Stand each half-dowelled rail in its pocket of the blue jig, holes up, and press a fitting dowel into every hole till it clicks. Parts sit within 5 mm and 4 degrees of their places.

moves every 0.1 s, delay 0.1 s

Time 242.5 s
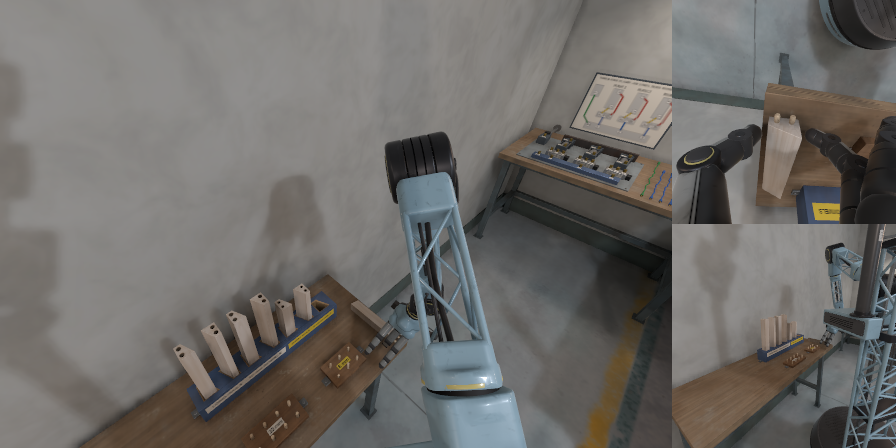C540 R555746399477596516436498423058t500458676i530623659m500539678r470624657e541567373

R497481502499494498500
R493486504499485495500e483488490
R490489506499476492500e471492491
R486490510499467489500e461495491
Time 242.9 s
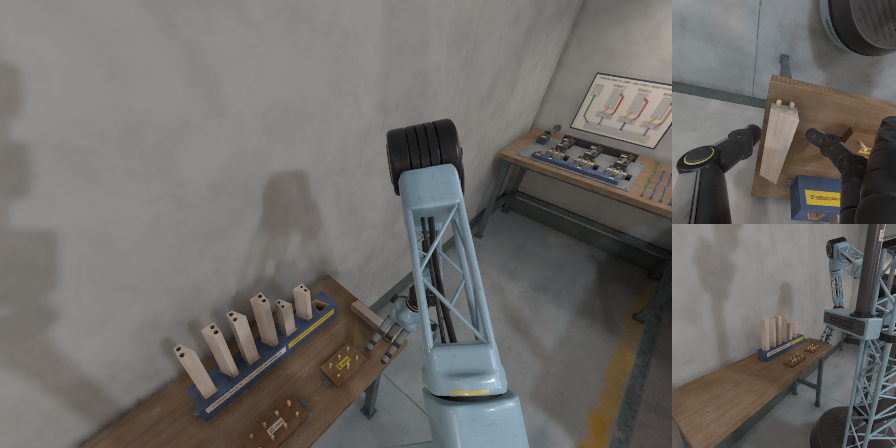C540 R553738400480597512448500415058t500458676i530623659m500539678r470624657e535562369

R484490512499461488500e455499491
R484492513498458489500e450504491
R483494513497458490500e450509492
R484495515496458491500
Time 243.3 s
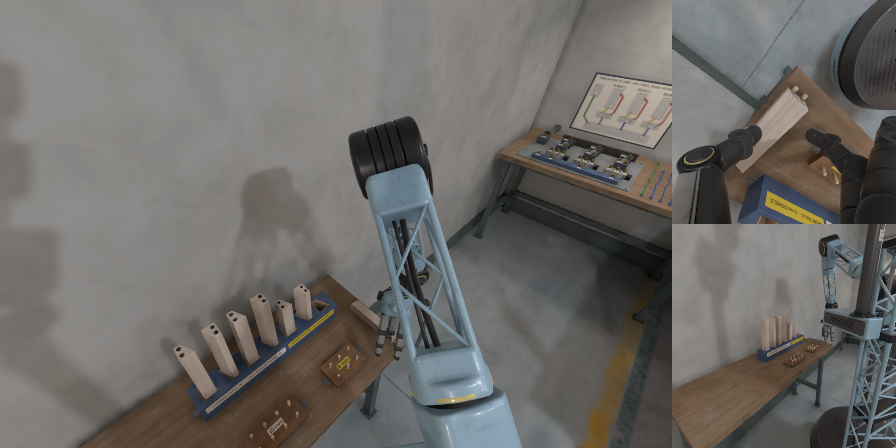C540 R547735405491600502500502400058t500458676i530623659m500539678r470624657e518563366

R485495516494457493500
R486496515493457494500
R486497515492458495500
R485498516491458496500
